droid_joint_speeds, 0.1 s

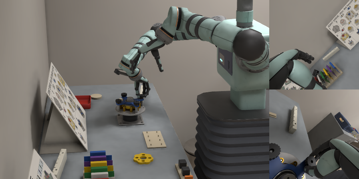R joints 69 56 -79 98 143 -138 -110, 387 -276 117, -1 1 -100, -77 -64 0, 21, tips 13 22 104, 18 56 106, 3 55 105. L joints 100 88 -70 126 110 -92 91, 437 240 405, 0 0 -100, -100 0 0, 81, tips 13 10 103, 18 -89 104, 3 -90 105. Torso joints 306. Base. Camera 643 1691 859, -11 -93 -34, -99 11 0

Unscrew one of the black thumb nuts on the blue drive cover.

[0.00, 0.00, 0.00, 0.03, -0.02, -0.03, -0.04, 0.92, 0.000, -0.011, 0.005, 0.000, 0.000, 0.000, 0.000, 0.000, 0.000, 0.00, 0.00, 0.00, 0.00, 0.00, 0.00, 0.00, 0.00, 0.000, 0.000, 0.000, 0.000, 0.000, 0.000, 0.000, 0.000, 0.000, 0.000, 0.000, 0.000, 0.00]
